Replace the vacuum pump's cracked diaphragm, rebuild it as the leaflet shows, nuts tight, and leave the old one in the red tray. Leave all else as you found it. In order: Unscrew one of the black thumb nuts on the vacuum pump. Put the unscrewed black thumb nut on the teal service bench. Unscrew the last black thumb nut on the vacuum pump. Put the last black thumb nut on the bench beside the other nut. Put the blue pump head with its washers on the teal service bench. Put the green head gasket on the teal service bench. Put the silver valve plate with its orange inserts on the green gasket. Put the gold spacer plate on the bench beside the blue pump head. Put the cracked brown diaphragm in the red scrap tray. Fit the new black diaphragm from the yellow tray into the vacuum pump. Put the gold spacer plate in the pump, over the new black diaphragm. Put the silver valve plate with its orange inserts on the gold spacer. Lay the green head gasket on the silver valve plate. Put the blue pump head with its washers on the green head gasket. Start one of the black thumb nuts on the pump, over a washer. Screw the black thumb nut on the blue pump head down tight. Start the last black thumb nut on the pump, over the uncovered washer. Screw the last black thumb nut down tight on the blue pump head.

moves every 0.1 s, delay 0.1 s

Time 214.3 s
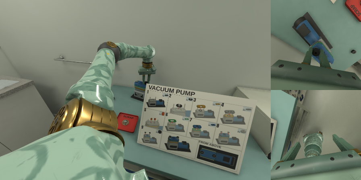C533 R601586228500600500540500408110e597524155 L518592413501600501400501495023e471527358 E567533

L499500500500556500500
L498500500500556500500
L498500500500556500500
L498500500500557500500
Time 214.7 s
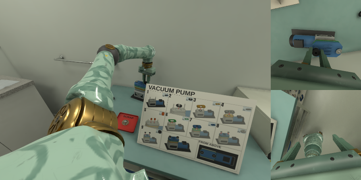C533 R600586228500600500540500408110e597524155 L518593413501600501431500572023e470529358 E567533

L498500500501556500500
L498500500501556500500
L498500501501556501500
L498500501501556501500e498507501
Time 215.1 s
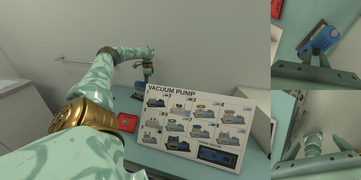C533 R601586228500600500540500408110e597524155 L518593412501600501509499600023e469531358 E567533

L498500501501550501500
L498500501501539501500
L497500501501530500500
L497500501501528500500
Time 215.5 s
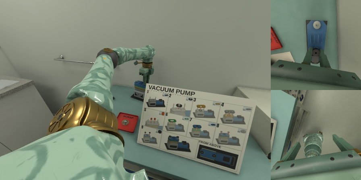C533 R600585228500600500540500408110e597524156 L518592412501600501573499568023e468533359 E567533

L498500502501528500500
L498500502501527500500
L498500502501527500500
L498499502501528500500
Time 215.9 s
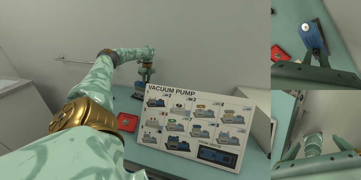C533 R600585228500600500540500408110e597524156 L518592412501600501594499533023e468534359 E567533

L498499502501524500500
L498499502501516500500
L498499502501511500500
L498499502501510500500
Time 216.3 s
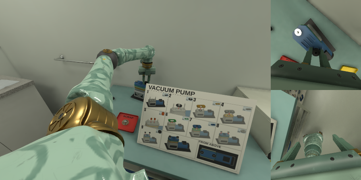C533 R600585228500600500540500408110e597524156 L518592412501600501600499509023e468534359 E567533

L498499502501510500500
L498499501501510500500
L498499501501510501500
L498499501500510501500
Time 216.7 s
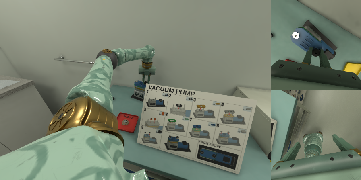C533 R600585228500600500540500408110e597524155 L518592412501600501600499493023e468534359 E567533

L498499500500510500500
L498500500500510500500
L498500500500509500500
L498500499500509501500
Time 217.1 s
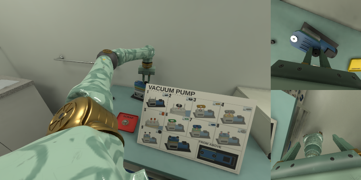C533 R600585228500600500540500408110e597524155 L518592413501600501598499479023e468535359 E567533

L498499499500514501500
L498499499500521500500
L498499500500525500500
L498500500500527501500
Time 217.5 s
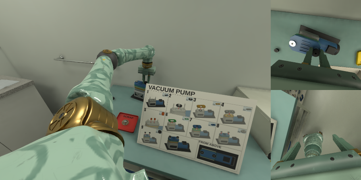C533 R600585228500600500540500408110e597524155 L518592412501600501590499457022e468535359 E567533

L498500500500528501500
L497500500500529501490
L499500500500499500500
hold
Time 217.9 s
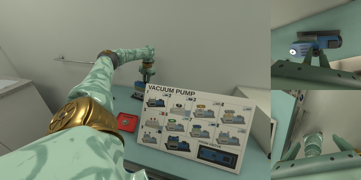C533 R600585228500600500540500408110e597524156 L518592413501600501573500432022e468535359 E567533

hold
hold
hold
L499499500500498500516
hold
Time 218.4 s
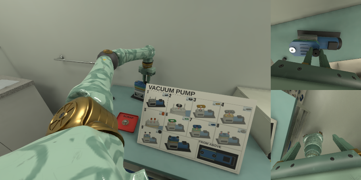C533 R600585228500600500540500408110e597524155 L519592413501600501577500436023e469535359 E567533

hold
L500492500500498500500
L499482500500495500500
L493476499500485500500
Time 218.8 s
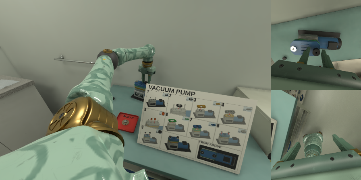C533 R600585228501600500540500408110e597524155 L518590413501600501578500438038e469534359 E567533

L484475498500473500500
L472482497500462500500
L462491496500453500500
L458497496500449500500
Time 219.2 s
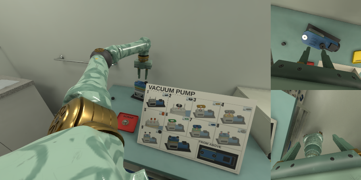C533 R600585228500600500540500408110e597524155 L507581412501600501599499489038e458535357 E567533

L458500496500448500500
L461501496499448500500
L464502496499448500500
L465504497499447501500e482522492
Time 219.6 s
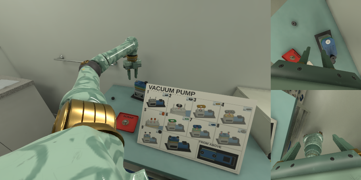C533 R600585228500600500540500408110e597524155 L490582410502600502578497563038e447548354 E567533

L467506497499447501500e483515492
L468509497499447500500
L470512497500447500500
L473516497499447501500
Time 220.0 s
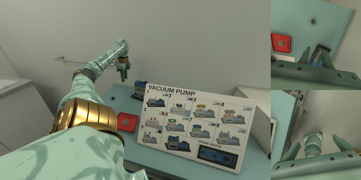C533 R600585228500600500540500408110e597524155 L478585409502600501519498598038e441554351 E567533

L475519497499447500500
L475523498500447500500
L476527497500447500500
L477532497499449500500
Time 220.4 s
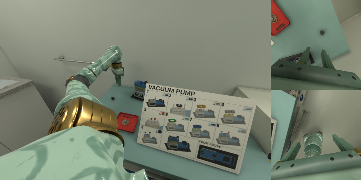C533 R600585228501600500540500408110e597524155 L467596407501600501434500575038e432560345 E567533

L478536498499450499500
L478538498500455499500
L479537497501463500500
L485530498500475500500
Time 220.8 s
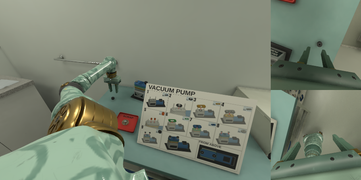C533 R600585228501600500540500408110e597524155 L458610407501600501403501523038e428564341 E567533

L492521499500486500500
L497512499500494500500
hold
hold
